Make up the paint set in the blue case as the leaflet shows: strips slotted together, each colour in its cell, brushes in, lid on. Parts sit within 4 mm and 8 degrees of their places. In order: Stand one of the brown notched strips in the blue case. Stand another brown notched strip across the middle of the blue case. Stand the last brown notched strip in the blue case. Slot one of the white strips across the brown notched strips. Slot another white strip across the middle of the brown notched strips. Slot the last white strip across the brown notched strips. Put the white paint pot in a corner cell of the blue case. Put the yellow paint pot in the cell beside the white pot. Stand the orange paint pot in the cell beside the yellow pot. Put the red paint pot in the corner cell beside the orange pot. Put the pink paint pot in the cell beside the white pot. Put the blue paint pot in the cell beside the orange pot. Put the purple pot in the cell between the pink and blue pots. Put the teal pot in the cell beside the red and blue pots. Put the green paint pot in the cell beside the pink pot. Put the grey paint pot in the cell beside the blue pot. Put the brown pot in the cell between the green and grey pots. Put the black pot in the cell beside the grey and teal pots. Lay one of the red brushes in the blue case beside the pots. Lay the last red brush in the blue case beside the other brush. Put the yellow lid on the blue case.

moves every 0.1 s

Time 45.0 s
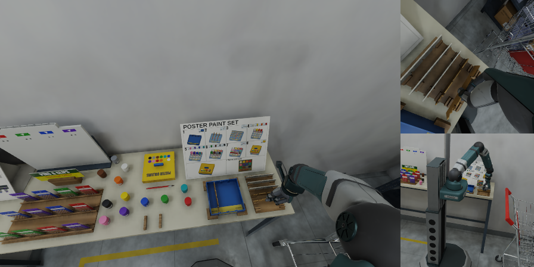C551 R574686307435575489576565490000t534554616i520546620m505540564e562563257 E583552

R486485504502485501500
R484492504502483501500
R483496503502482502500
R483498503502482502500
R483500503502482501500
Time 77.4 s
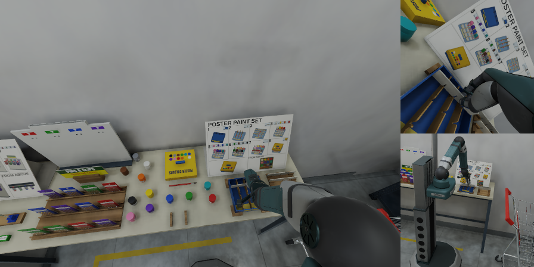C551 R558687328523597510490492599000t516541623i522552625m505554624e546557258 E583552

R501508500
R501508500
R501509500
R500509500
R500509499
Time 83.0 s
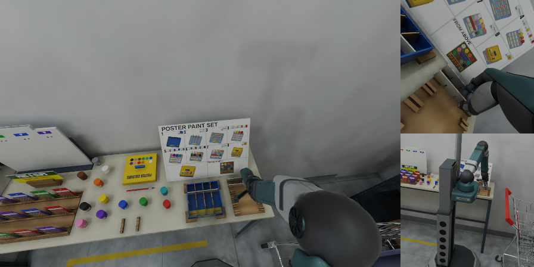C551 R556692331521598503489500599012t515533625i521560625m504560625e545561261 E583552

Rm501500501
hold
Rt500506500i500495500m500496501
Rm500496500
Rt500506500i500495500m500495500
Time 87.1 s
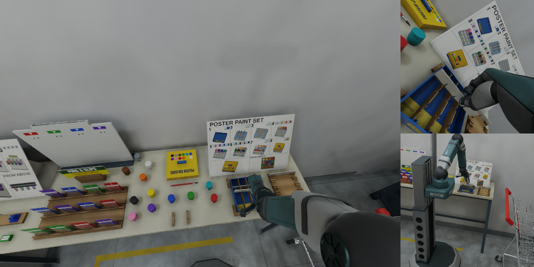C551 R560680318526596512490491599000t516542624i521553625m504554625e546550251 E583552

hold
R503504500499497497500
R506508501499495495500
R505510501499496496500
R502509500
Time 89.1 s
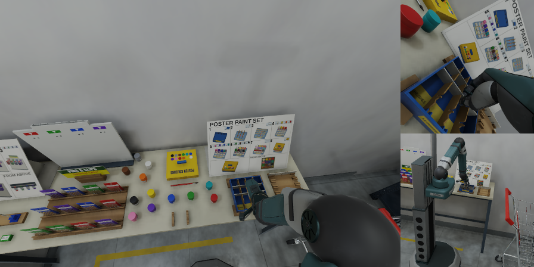C551 R561692319530595512485493599000t516542624i521553625m504554625e548559259 E583552

hold
Rt502514495i499490496m500494497
Rt501505499i500496499m500498499
Rt500499500i500501500m500501500
Rt500497500i500503500m500503500
Rt500496500i500505500m500505500
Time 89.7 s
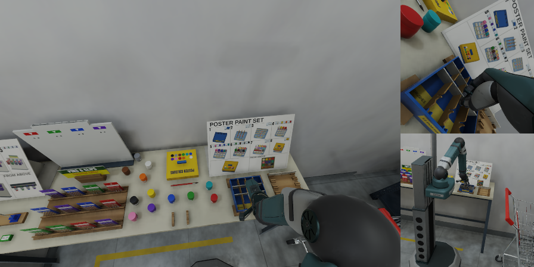C551 R561692319530595512485493599001t516539625i521555625m504555625e548559259 E583552

Rt500493499i500507500m500506500
Rt500495500i500507500m500504500
Ri500506500
R500499500i500504500
R500492501
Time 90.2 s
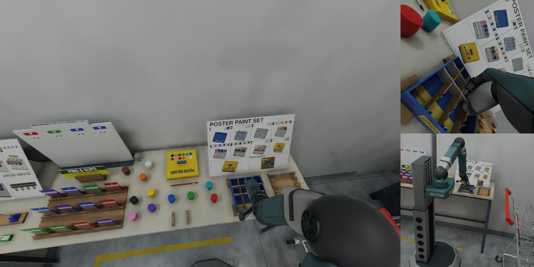C551 R561692319530595512485493599014t515533625i521563625m504561625e548559259 E583552

R499484505500500501500
R497480517498501503500i500498500
R494480529496501504500i500497500
R493485537495501505500i500497500
R493489537495502505500i500498500
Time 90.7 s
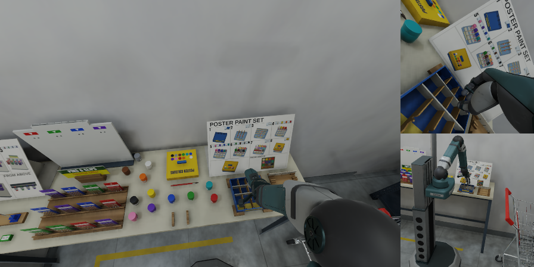C551 R559684329525596507487496599013t516533625i521561625m504561625e546555256 E583552

R494493530496502504500
R495495521498501503500
R497497511
hold
R499500500500500500500
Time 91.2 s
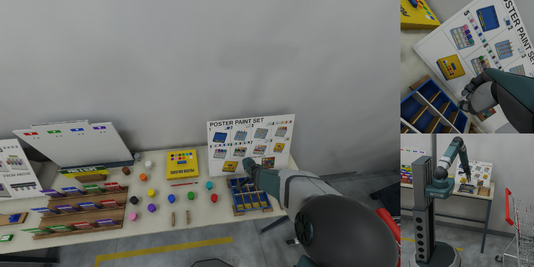C551 R557682338521598503489500599013t516533625i521560625m504561625e545558258 E583552

hold
hold
hold
B507500500
B520500500
B536500500
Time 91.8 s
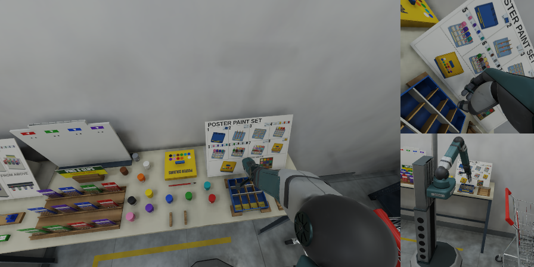C551 R558682338522598503489500599013t516533625i521560625m504561625e544558258 E583552

B548500499
B557500499
B562500500
B564500500
B561500500
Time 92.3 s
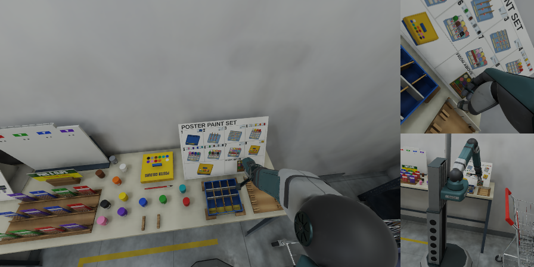C551 R557682338521598502489500599013t516533625i521560625m504561625e541558258 E583552

B554500500
B544500500
B531500500
B516500500
hold
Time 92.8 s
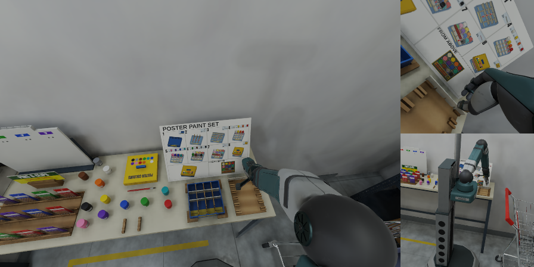C551 R557682338521598502489500599013t516533625i521560625m504561625e544558258 E583552

hold
hold
hold
hold
hold
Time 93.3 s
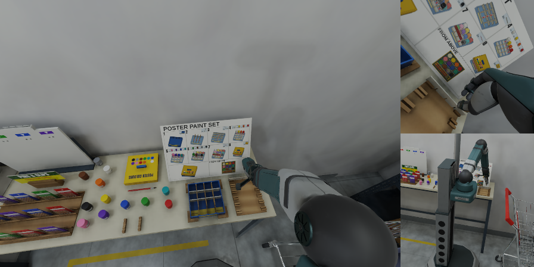C551 R557682338521598502489500599013t516533625i521560625m504561625e545558258 E583552

hold
hold
R500508500
R500516499
R500520499
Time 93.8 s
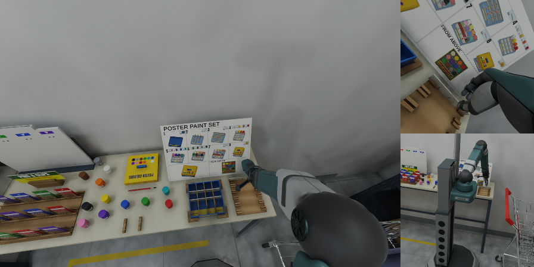C551 R557686338521598502489500599013t516533625i521560625m504561625e545560260 E583552

R500518500
R500514500
R500511500
R500506500
hold
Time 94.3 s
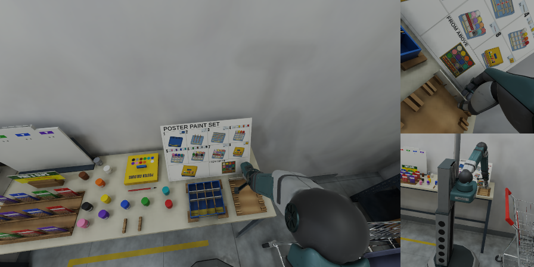C551 R557692338521598502489500599013t516533625i521560625m504561625e545565263 E583552

hold
Rt500506500i500496500m500495500
hold
Rt500506500i500495500m500495500
Rt500506500i500495500m500495500
Ri500495500m500495500
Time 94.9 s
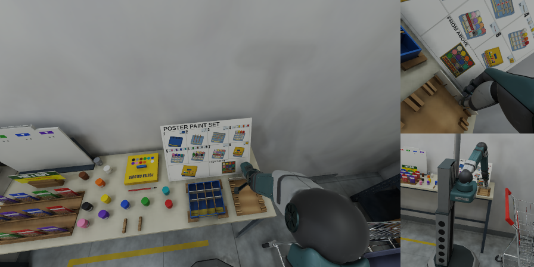C551 R557692338521598503489500599000t516539625i521555626m504554626e545565263 E583552

Rt500503499i500498500m500499500
Rt500510496i500496498m501498498
Rt501518493i499491496m501496497
R500499500t502521491i499488494m501493496
R500491500
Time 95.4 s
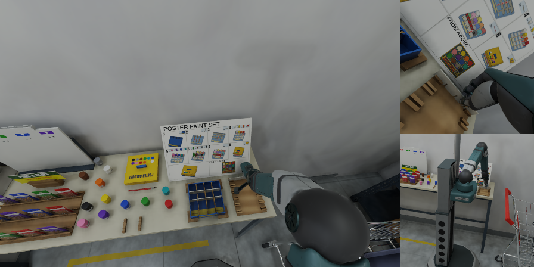C551 R557692338521598502489500599000t516542624i521554625m505554625e545564263 E583552

R500481498
R499474488501500499500
R499473476502499499500t502519492
R498480462504500498500
R498490453505500498500
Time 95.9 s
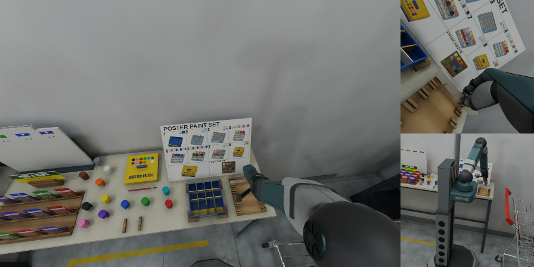C551 R556680327523597507488496599000t516542624i521554625m505554625e544553255 E583552

R498497451504500498500
R498499456503500498500
R499500466503500499500
R499500476502500499500
R500500488
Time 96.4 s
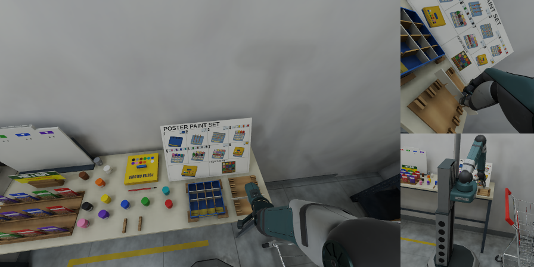C551 R555680309526596513488490599000t516542624i522554625m505554625e544547249 E583552

hold
R501500500
hold
B499500500
B492500500
B479500500
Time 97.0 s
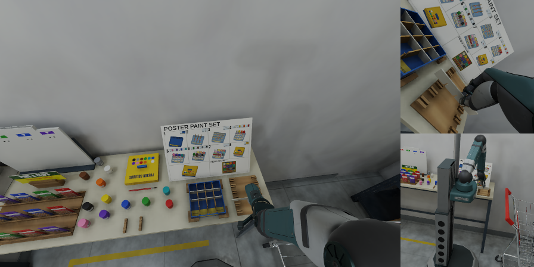C551 R555680309525596512488491599000t516542624i521554625m505554625e544547248 E583552

B463500500
B450500501
B442500501
B440500501
B441500500
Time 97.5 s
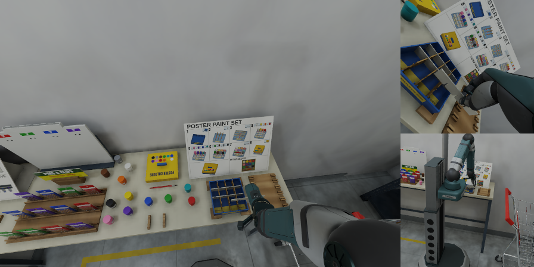C551 R555680309526596512488491599000t516542624i522554625m505554625e547547249 E583552

B447500500
B458500500
B472500500
B487500500
hold
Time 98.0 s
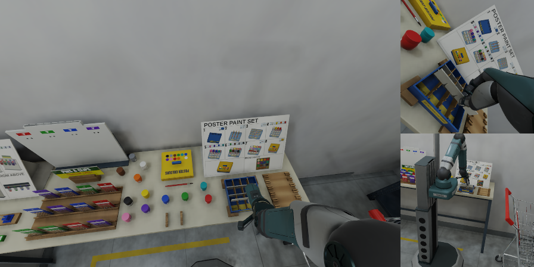C551 R556680309526596512488491599000t516542624i521554625m505554625e545547248 E583552

Rt503519492m500492496
hold
hold
hold
hold
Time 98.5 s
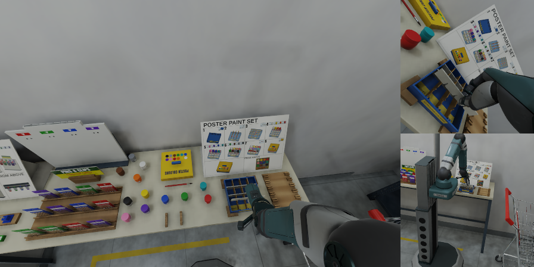C551 R555680309526596512488491599000t516542624i522554625m504554625e544547248 E583552

R500504499499498499500
R500507498497496497500
R500509498
R500509499
R500509499
